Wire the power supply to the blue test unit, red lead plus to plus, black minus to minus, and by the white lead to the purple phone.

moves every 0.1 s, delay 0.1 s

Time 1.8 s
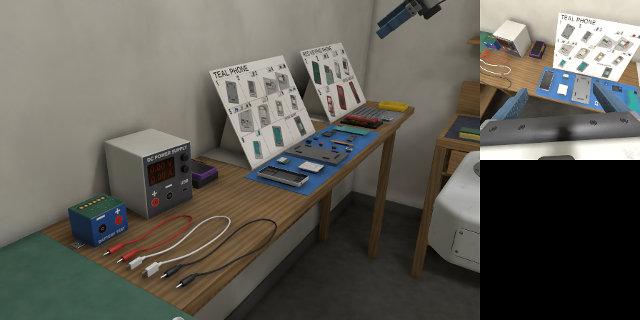C521 R580516492432567528531491595110e630433393

hold
R495501498502497498500
R488502495506492494500
R478505491512484489500
R468507487517477485496
R461508483519471483500
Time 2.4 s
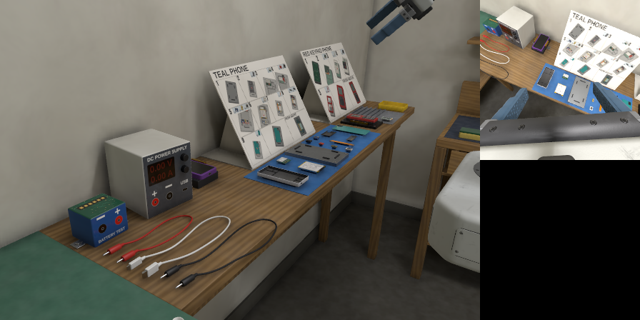C521 R573517489435572526512476596106e632433394

R458509481520467482489
R457509479521465483500
R457509477520464484486
R457509476519463485500
R456509475519462486484
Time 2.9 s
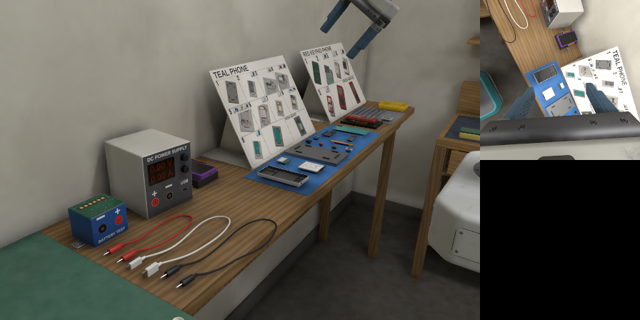C521 R553522479445582519452451573086e636432402

R456509474518461488500
R456509472517461490484
R456508471517461491500
R456508470517460492485
R457509469516459493500
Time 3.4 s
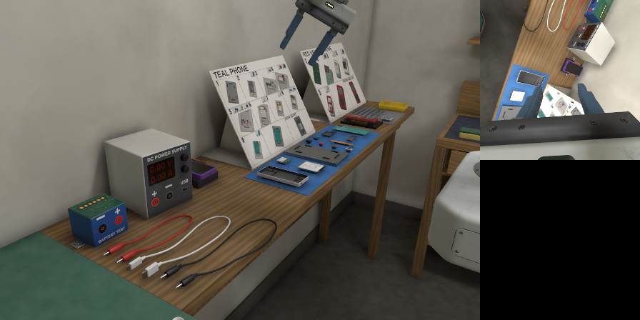C521 R528527463454588511411454495054e626431414

R457509469516459494485
R456508467516459496500
R456508466516459498485
R456508465517459499500
R456508464517459500487
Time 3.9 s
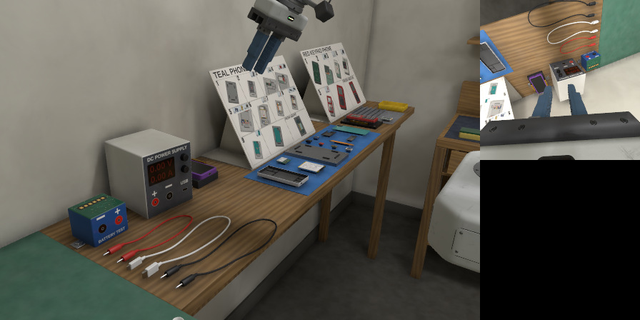C521 R504531446455589504441474423023e609433419

R456509462517459501500
R456509461518459502500
R456508461518460503500
R456507460518460504500
R456508458519460505500
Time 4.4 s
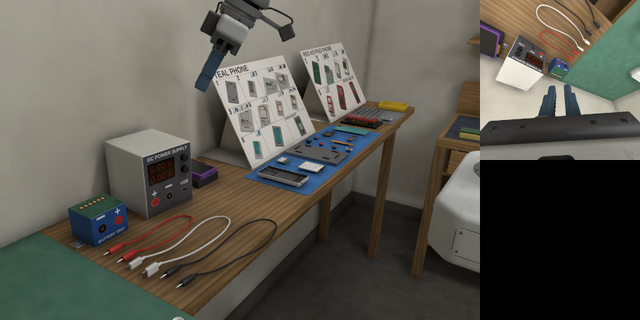C521 R480536425452588499512505401013e591438417

R456508457520461507500
R458507458520464508500
R462506462518468508500
R470505470514474507500
R479503479510482505500
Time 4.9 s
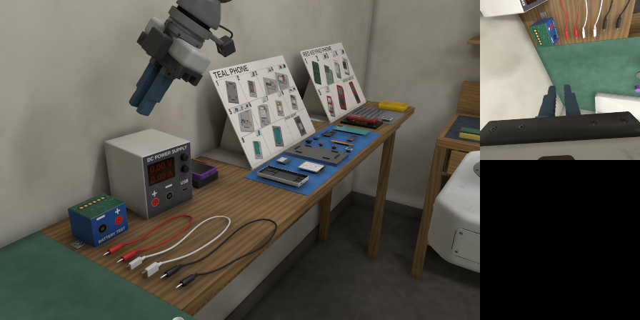C521 R459540403444583494566540437013e574446411

R489502488506490503500
R496500495
hold
hold
R500500501500500500500
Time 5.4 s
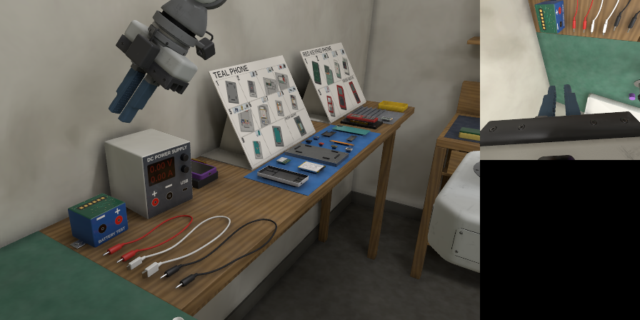C521 R454540399442581493572547449013e570449409

hold
hold
R500503500
R500508500e500508500
R500513500e501514500
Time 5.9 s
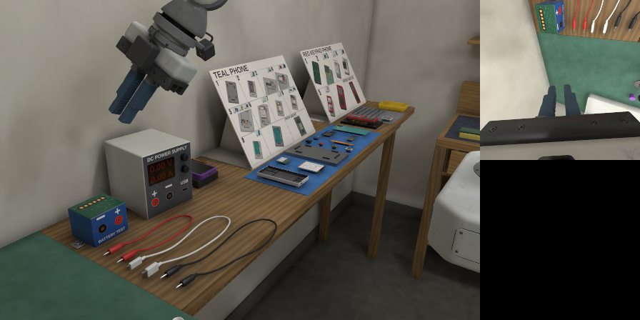C521 R454541399442581493572547449013e570449409

R500516500e501518500
R500519500e500519500
R501525500e498521500
R500525500e498521500
R500521500e500520500
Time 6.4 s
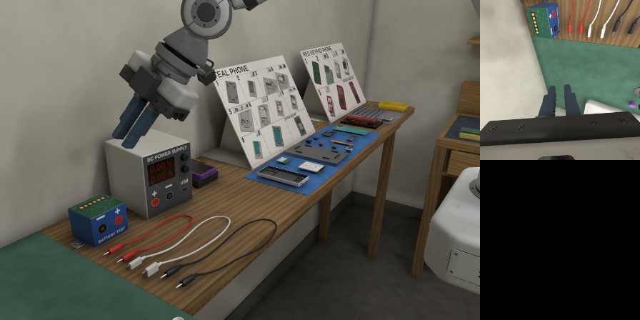C521 R454552399442581493572547449013e570459409

R500519500e501520500
R501520500e501520500
R500521500e500521500
R500521500e500521500
R500520500e500521500
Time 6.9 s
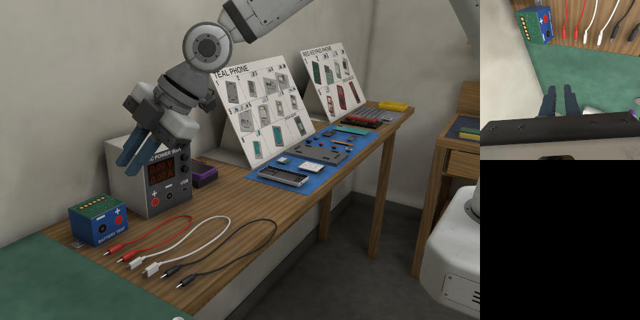C521 R454562399442581493572547449013e569470409

R500520500e500521500
R500521500e500521500
R500520500e500521500
R500521500e500521500
R500519500e501520500
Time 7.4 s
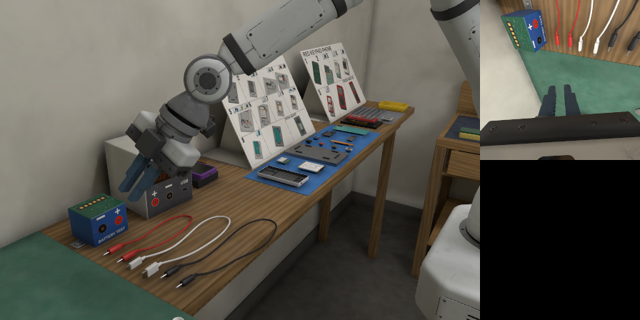C521 R454574399442581493572547449013e569481409

R500520500e500520500
R500520500e500520500
R500521500e500520500
R500519500e501520500
R501519500e501520500
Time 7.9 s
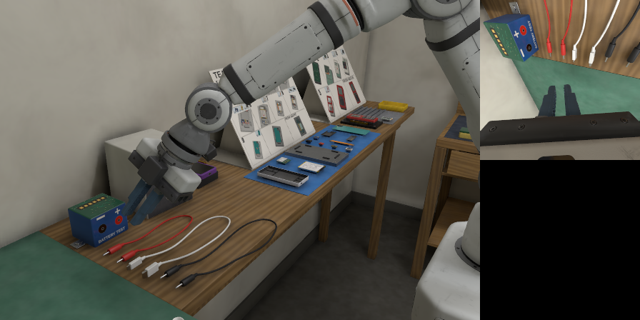C521 R454586399442581493572547449013e569492409

R501519500e501520500
R500521500e500521500
R500521500e500521500
R500519500e501520500
R500514500e502519500
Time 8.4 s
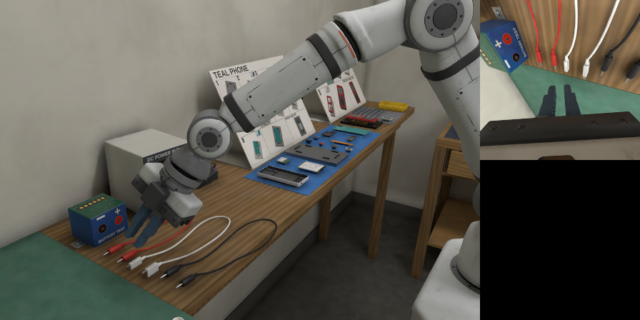C521 R454597399442581493572547449013e569504409

R500509500e502513500
hold
hold
hold
hold
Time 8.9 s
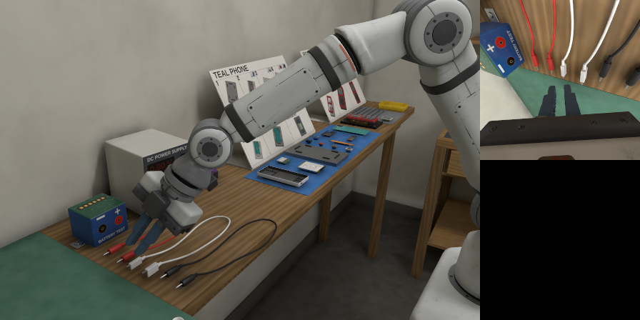C521 R454600399442581493572547449013e570509409

hold
R501508502
R501515503
R501519504
R501517504
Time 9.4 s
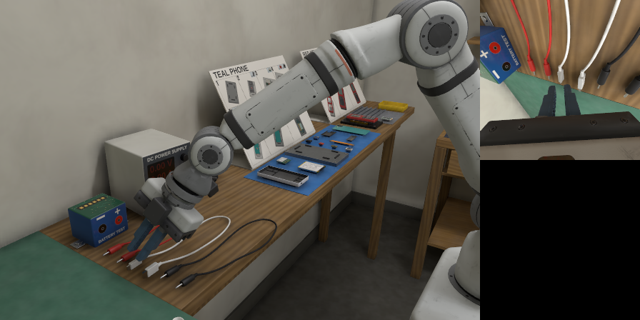C521 R455604400442581492572547449013e569510409

R501514502
R500510500
hold
R499504500
R497504502
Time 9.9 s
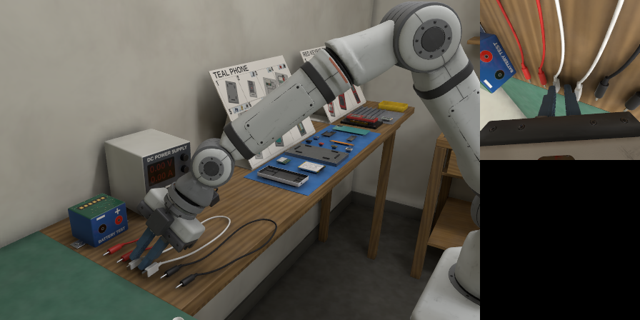C521 R455609400441581493572547449014e567511409

R494504504
R493505505
R494505504499500498500
R496505503493500489500
R495507503487500481500
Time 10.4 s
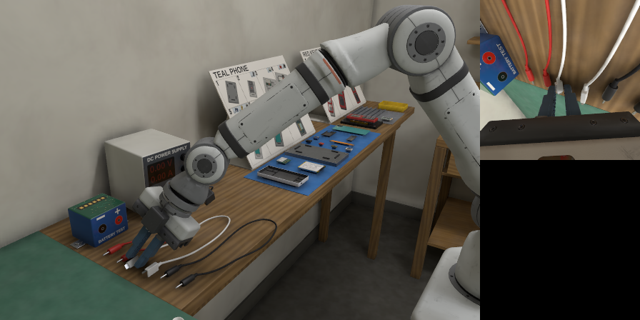C521 R453609402444582491573545448014e565512410

R496507503484499477500
R497506502484500478486
R497505501490500486500
R498503500
R499502500
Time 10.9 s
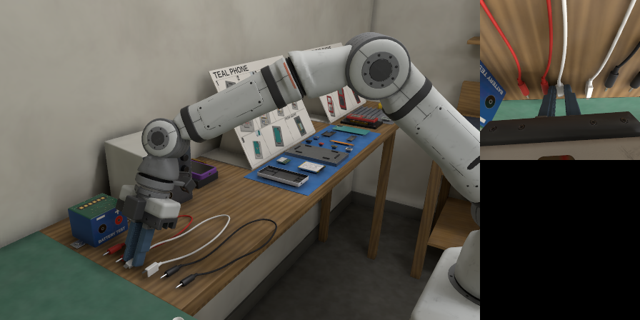C521 R451610403473592470582505443013e554523416

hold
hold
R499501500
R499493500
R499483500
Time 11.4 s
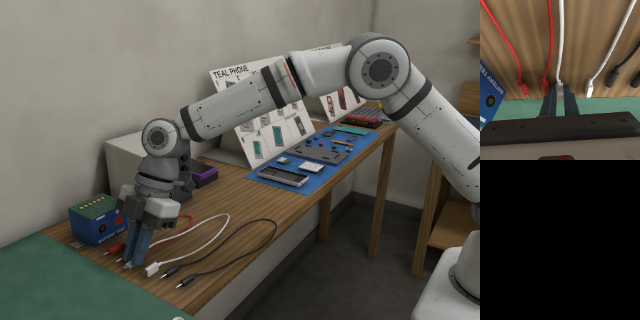C521 R451610403473592470582505443011e554523416

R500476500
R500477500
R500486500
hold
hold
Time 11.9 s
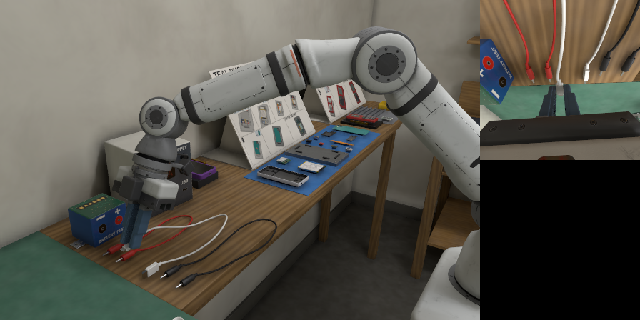C521 R451601403473592471582506443012e556521416

hold
R504496506
R508491515500502500500
R514486527499508500500
R518484536499515499500
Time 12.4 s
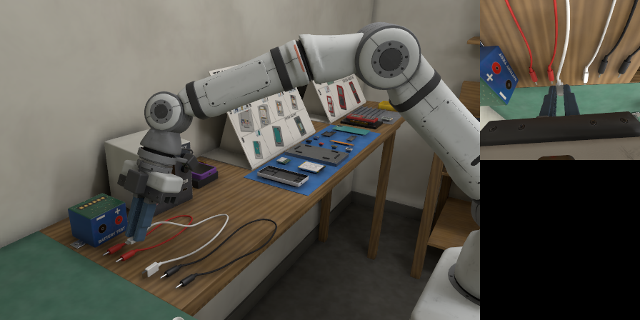C521 R453598407472592471580506441011e558519417

R521488542499523499500
R522493545499529499500
R522498544499532499500
R521499542499532499500
R519500540499532499500
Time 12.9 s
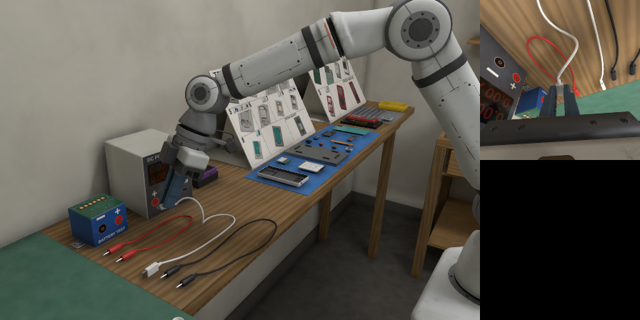C521 R464594428463591483548503412011e571509423

R519501539499533499500
R520501539499533499500
R520501540498533499500
R520500542498533499500
R521502545499532499500
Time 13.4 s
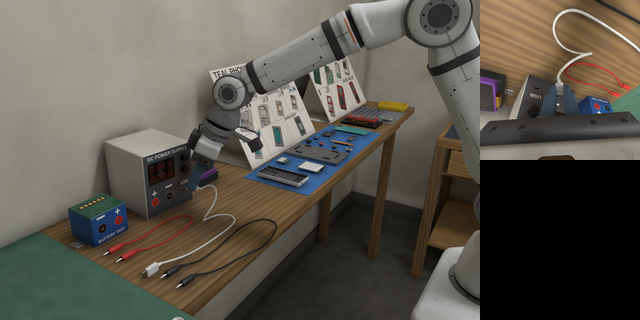C521 R475595452461592506483499401011e579504425

R522503549499530499500
R521506551499526499500
R517513548500516500500
R514520541500507500500
R510519531
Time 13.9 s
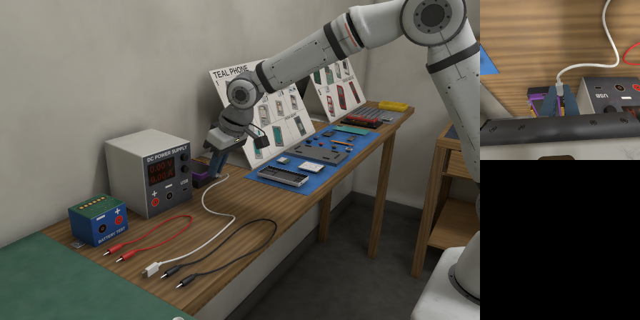C521 R485599477468593520443498418011e581504432

R506513520
R503506509
hold
hold
R500500500
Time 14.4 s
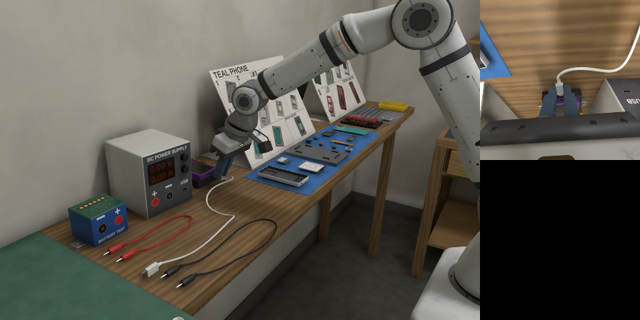C521 R488604484468593520443498418011e580506436

hold
R497499502
R494499503
R492499504
R492499505
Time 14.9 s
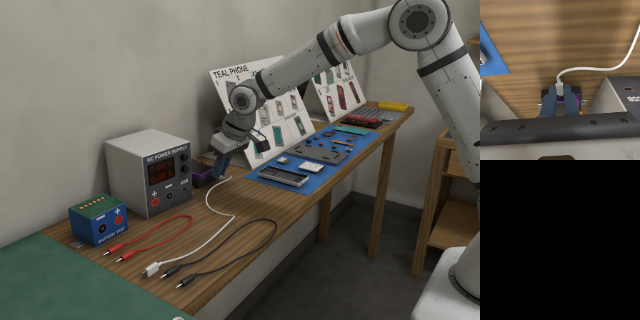C521 R486604485468593520443498418011e579507437

R491500507
R490500508
R490501507
R494501504
R497501502
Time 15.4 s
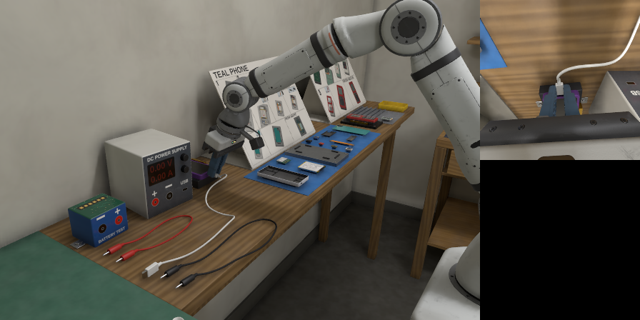C521 R484604487470593519443499418011e576509439

R500501500
R501500499
hold
hold
R501500499499500500510
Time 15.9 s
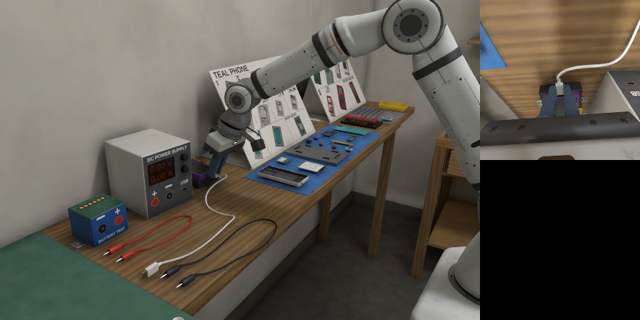C521 R484604487468593521443498418011e577508438

hold
hold
hold
R501495499
R504486497
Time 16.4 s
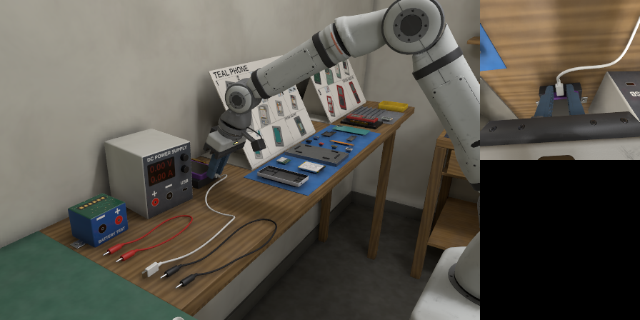C521 R484604487468593520443498418021e577508438

R504479486502496501500
R501478469504489503500
R496482455507481504500
R491488450509473506500
R488494449510468507496
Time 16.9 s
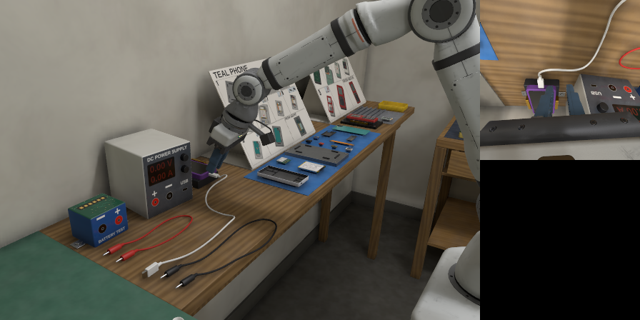C521 R484594472460589519461502408021e584502431

R487496451510467508500
R487497453510467508500
R487498455511467508500
R487499456511468507500
R488499456510468507500
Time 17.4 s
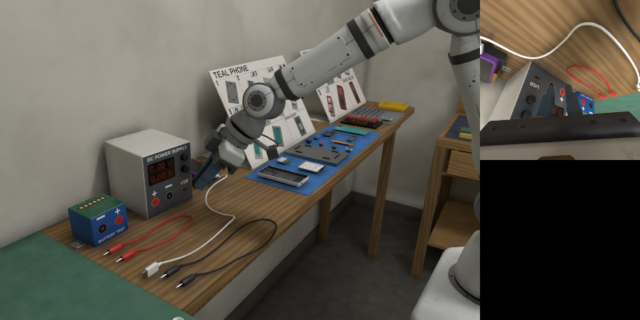C521 R477593446440580504519520404017e589499423

R488499453510468507500
R487499451510468508500
R486502446510468508500
R485505442509470507500
R485510442507476505500
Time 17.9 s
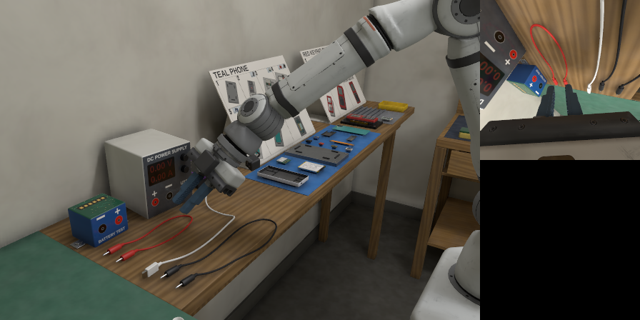C521 R470593420433572481564541435017e587500420

R486516446504486503500
R489518455
R492515467
R495509481
R498504492
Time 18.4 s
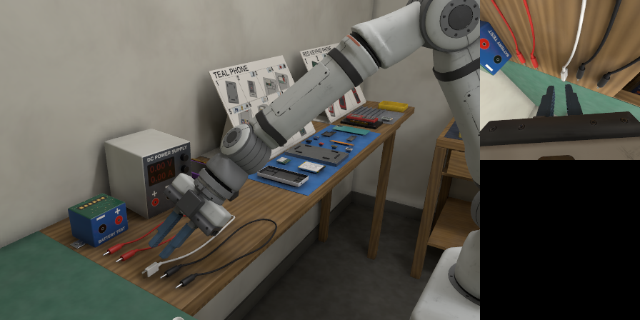C521 R464601396435571473572547449017e578504413

hold
hold
hold
R500505500
R500510500
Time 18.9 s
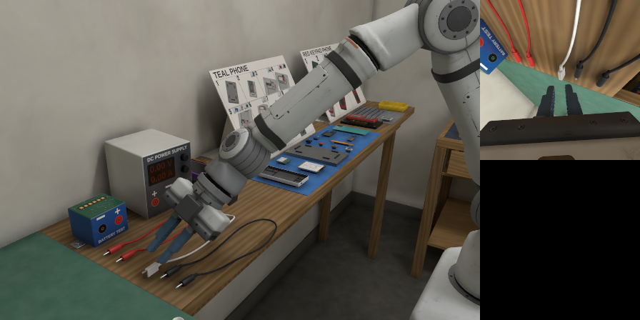C521 R464601395435571473572547449017e577505412

R500513500
R500512499
R500511499
R501510499
R502510500500499499500
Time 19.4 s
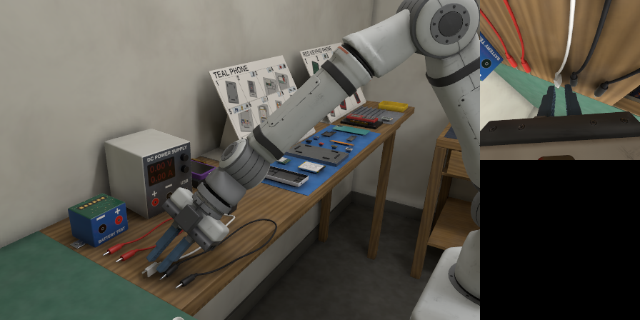C521 R463606395434570473572548449015e574506412

hold
R499509502
R496509505
R494509506
R493503504500500498500
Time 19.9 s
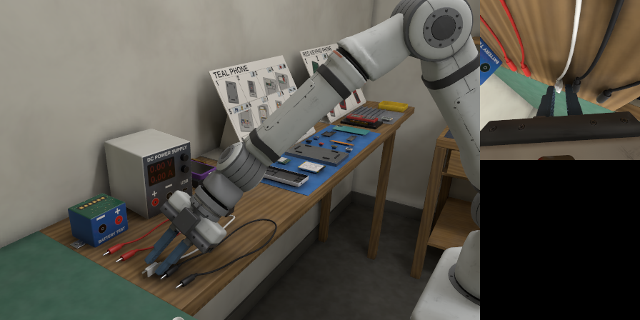C521 R462608396435570472572547449017e572508412

R493503502496500494500
R494504502491500488500
R495505502489500484500
R496505502487500481500
R496505501486500480483
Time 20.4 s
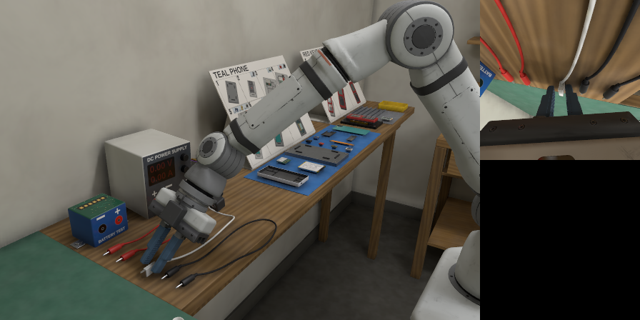C521 R460609397450578462580525445017e567511415

R497504501491501487500
R498502500497501495500
hold
hold
hold
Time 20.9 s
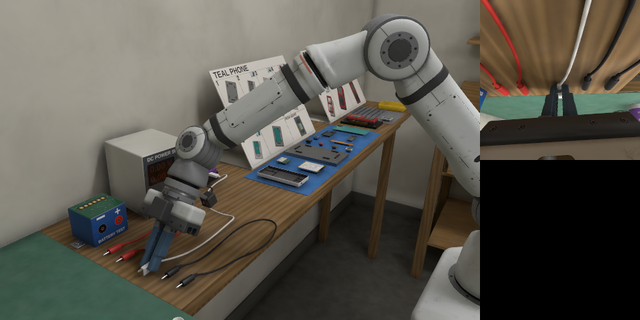C521 R460610398463580453582505443007e561516418

R499499500
R499491500
R500482500
R501476500
R500477500
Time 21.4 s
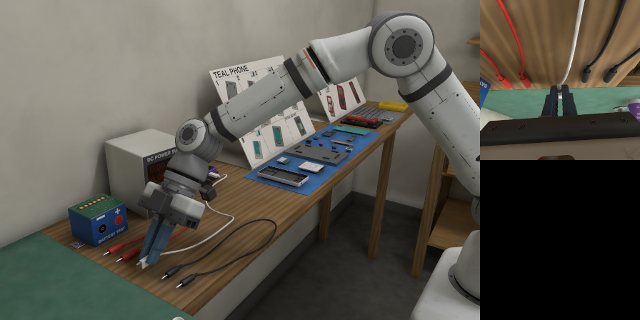C521 R460605398462580454582505443007e563515418

R500486500
R500495500
hold
hold
R500509500
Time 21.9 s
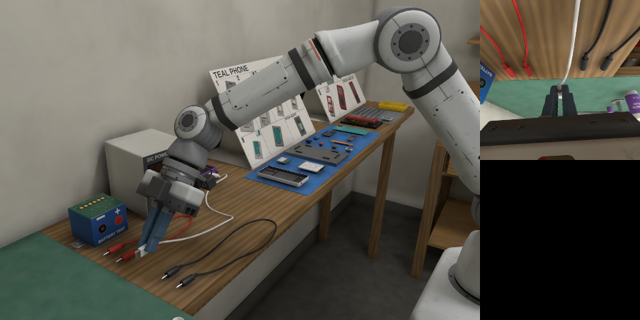C521 R459600398462580454582505443007e565513418

R500519500
R500523500
R501520500500500500518
R501513500
hold
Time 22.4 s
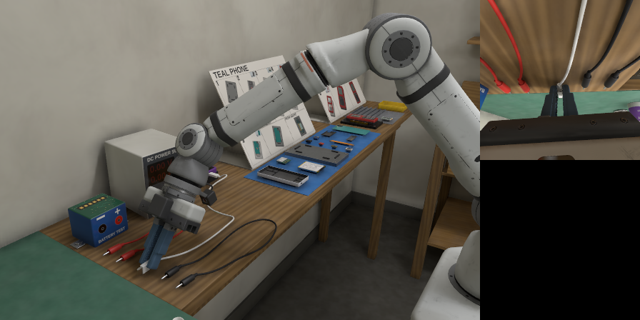C521 R460610398463580453582505443013e562516418

hold
R501499499500500501500
R502492498502500503500
R503485497505500507492
R506483495510500514500
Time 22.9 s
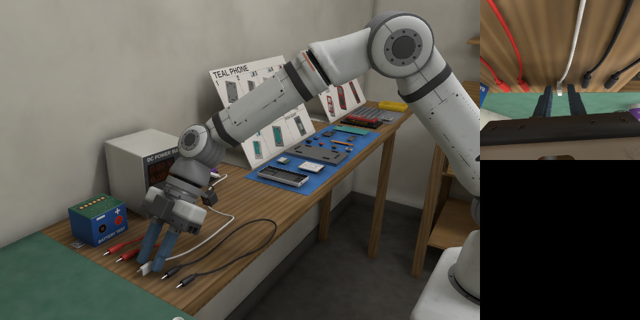C521 R460608397460580455582509443025e562515418

R508486494513500519500
R509488493514500520500
R508490495513500517500
R506495498508500510500
hold
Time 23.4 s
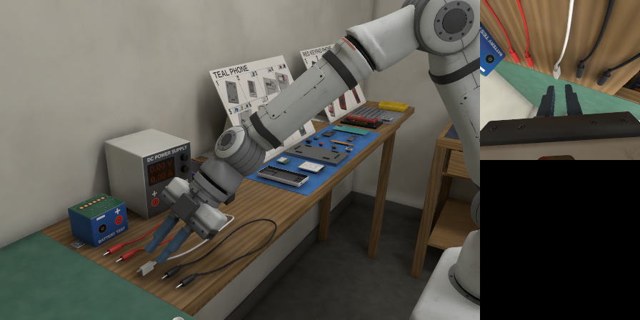C521 R464601395436571472573546449017e576505412

hold
hold
R498504501
R496510502500501500500
R494513502
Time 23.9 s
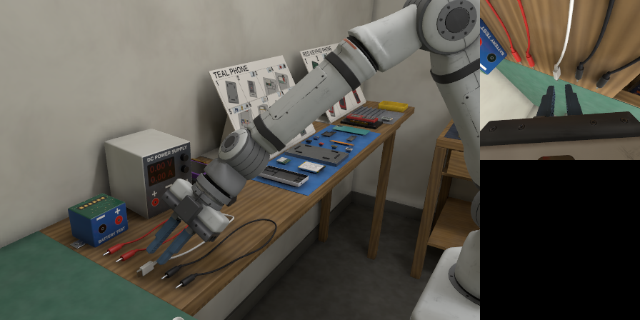C521 R463603395435571472573547450017e576505412

R495513502
R497511502
R499508501
R500504500
hold
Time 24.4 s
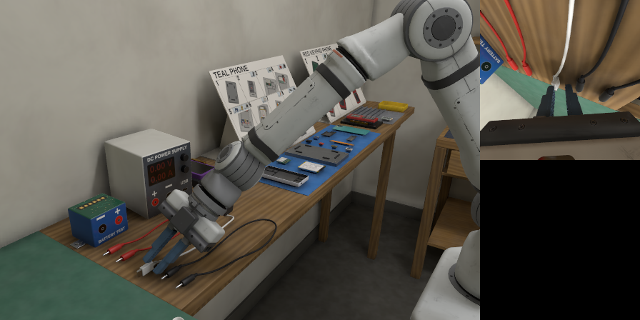C521 R462607396434570473572547449017e572508412

R497504502
R493504505
R492505506
R493505505499500498500
R495505502495500493500
